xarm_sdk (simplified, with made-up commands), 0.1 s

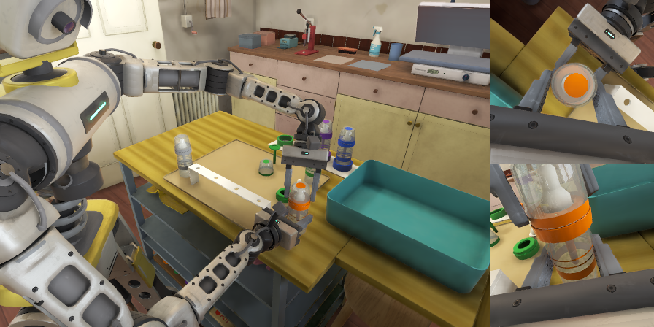R 509 104 59, 72 67 -18, 68 -73 -1, 50. L 506 102 126, -17 -45 -88, -94 34 0, 55. Base. Camera 337 -503 603, 4 85 -53, 100 -6 -2
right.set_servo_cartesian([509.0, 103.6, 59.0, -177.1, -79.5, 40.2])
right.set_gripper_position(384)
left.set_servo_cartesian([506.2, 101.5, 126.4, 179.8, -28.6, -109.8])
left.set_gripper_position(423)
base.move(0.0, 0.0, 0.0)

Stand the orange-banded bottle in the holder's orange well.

right.set_servo_cartesian([509.0, 103.7, 58.9, -177.4, -79.5, 40.6])
right.set_gripper_position(554)
left.set_servo_cartesian([506.1, 101.7, 127.0, 179.8, -28.7, -109.9])
left.set_gripper_position(333)
base.move(0.0, -0.1, 0.0)
